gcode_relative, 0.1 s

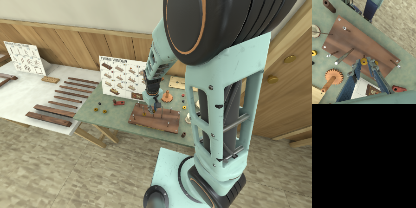R 327 269 109, 0 0 -100, -79 61 0, 23. Base. Camera -11 155 690, 55 16 -82, 27 -96 0

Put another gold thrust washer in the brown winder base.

G91 G1 X-1.0 Y0.0 Z-0.8 A0.0 B0.0 C0.0 S0.1
